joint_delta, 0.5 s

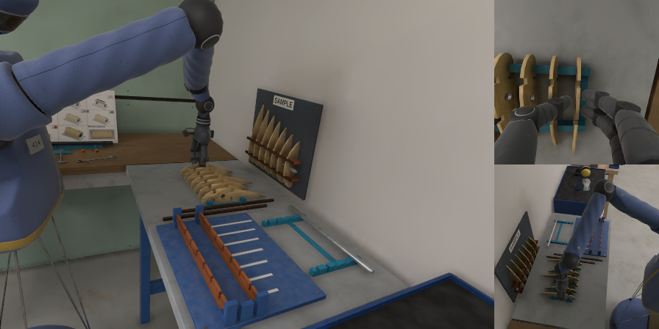R joints 121 -8 -115 93 -56 29 94, 656 286 58, -1 5 -100, -16 99 5, 16, tips 0 -20 177, 15 18 178, -15 18 178. Torso joints 575. Base. Camera 439 -945 497, 32 89 -32, 95 -30 11

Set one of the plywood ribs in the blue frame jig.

R500500500500500500500484t500509500i500490500m500492500 B500500500
